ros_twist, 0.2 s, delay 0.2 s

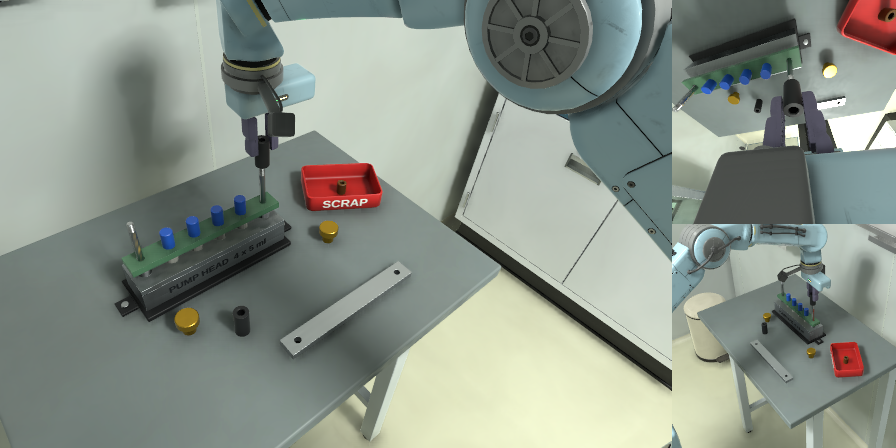R 724 61 176, 0 0 -100, -5 -100 0, 18. Camera 297 335 527, 50 -52 -69, -65 -75 8

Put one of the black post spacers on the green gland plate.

twist: {linear: {x: 0.000, y: 0.000, z: -0.010}, angular: {x: 0.00, y: 0.00, z: 0.00}}
gripper: {position: 0.000}
